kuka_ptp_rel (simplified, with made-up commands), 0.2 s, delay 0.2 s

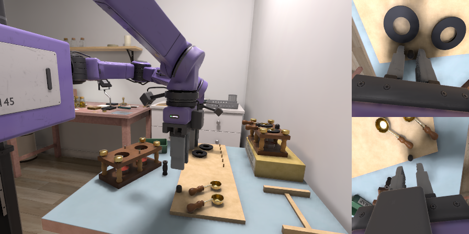R joints 123 9 51 90 -32 -74 90, 497 -19 85, 0 0 -100, -17 -99 0, 24. L joints 93 56 78 100 -61 -96 -127, 514 263 24, 0 0 -100, -34 -94 0, 24. Torso joints 672. Base. Camera 535 -414 263, -12 97 -20, 99 13 2

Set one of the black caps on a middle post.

L: PTP_REL {A1 0.25, A2 0.06, A3 0.01, A4 0.10, A5 0.25, A6 -0.24, A7 0.12}
L: GRIP(0.4)
